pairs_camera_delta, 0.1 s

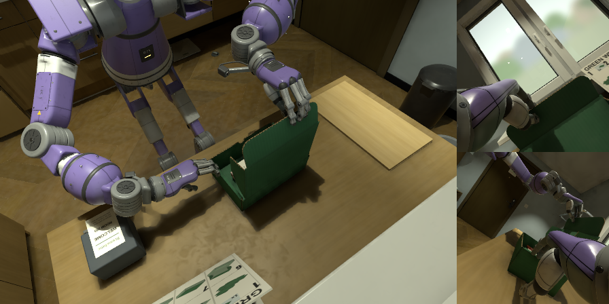R -73 75 779, 54 26 80, 67 -71 -22, 68, tips 15 6 124, 21 88 125, 4 88 125, -12 88 122. L 143 -75 597, 42 88 22, -32 -9 94, 0, tips 15 -40 124, 22 -53 126, 4 -52 125, -12 -52 123. Base. Camera 722, -9 -60 -79

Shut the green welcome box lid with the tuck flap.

R: position x=+3 y=+9 z=+13 rotation rx=-0.9 ry=-2.0 rz=+2.0 grip=-15 thumb thumb_x=+0 thumb_y=+0 thumb_z=+0 index index_x=+0 index_y=-9 index_z=+0 middle middle_x=+0 middle_y=-7 middle_z=+1 ring ring_x=+0 ring_y=+0 ring_z=+0 | L: position x=-3 y=+0 z=+9 rotation rx=-8.5 ry=+4.7 rz=-2.6 thumb thumb_x=+6 thumb_y=-38 thumb_z=-23 index index_x=-3 index_y=+23 index_z=-13 middle middle_x=+1 middle_y=+10 middle_z=-6 ring ring_x=+0 ring_y=+9 ring_z=-4 | base forward=+0 left=+0 turn_left=+0.0
